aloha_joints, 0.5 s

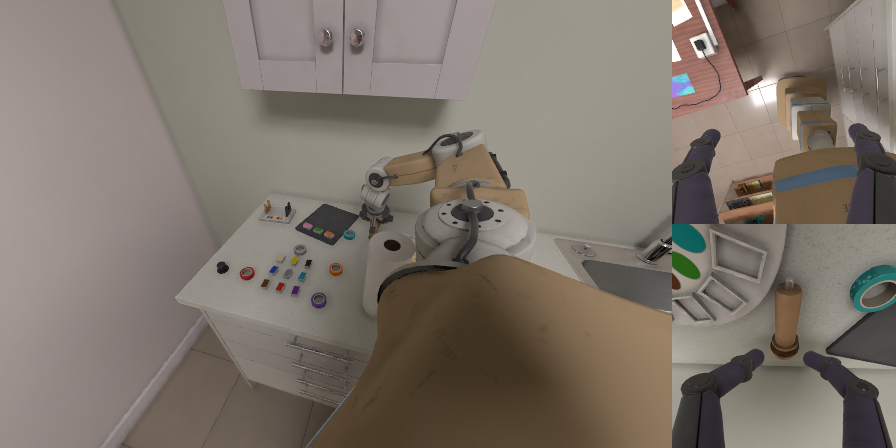R joints 77 88 -106 80 -48 -28 67, 272 -766 68, 13 -56 -82, 97 23 0, 39, tips 0 -28 146, 0 27 147. L joints 158 13 -116 94 -83 65 -111, 304 166 456, 0 0 -100, 0 -100 0, 126, tips 0 75 146, 0 -74 147. Torso joints 638. Base. Head -61 38. Camera 57 -79 609, 38 -68 -62, -87 -49 0
[2.765, 0.221, -2.029, 1.646, -1.447, 1.133, -1.931, 1.00, 0.000, 0.075, 0.146, 0.000, -0.074, 0.147, 1.344, 1.541, -1.849, 1.403, -0.839, -0.495, 1.167, 0.31, 0.000, -0.028, 0.146, 0.000, 0.027, 0.147, 0.638, 0.000, 0.000, 0.000, -1.058, 0.668]

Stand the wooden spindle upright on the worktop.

[2.763, 0.223, -2.026, 1.649, -1.445, 1.130, -1.927, 1.00, 0.000, 0.075, 0.146, 0.000, -0.074, 0.147, 1.287, 1.473, -1.918, 1.336, -0.740, -0.464, 1.208, 0.20, 0.000, -0.024, 0.145, 0.000, 0.021, 0.146, 0.638, 0.000, 0.000, 0.000, -1.056, 0.668]
